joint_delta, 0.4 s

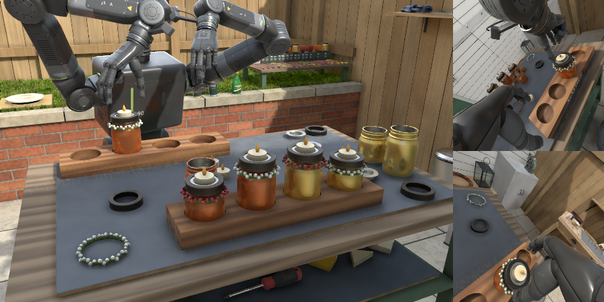R joints 170 25 -122 112 126 -110 144, 372 -188 1058, 0 -1 -100, 12 -99 1, 84, tips 15 -3 124, 24 97 125, 6 97 126, -10 40 66, -22 39 59. L joints 135 40 -71 121 106 -83 48, 361 53 1078, 1 -1 -100, -75 66 -1, 75, tips 15 -2 124, 24 -91 125, 6 -92 125, -10 -41 66, -21 -39 60. Torso joints 152. Base. Camera 1336 -567 1290, -75 55 -36, 59 81 0

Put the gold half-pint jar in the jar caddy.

R491554560539414518359499t500500500i500500500m500500500r500500499l500500500 L500500500500500500500499t500499500i500500500m500499500r500500500l500500500 B500500500
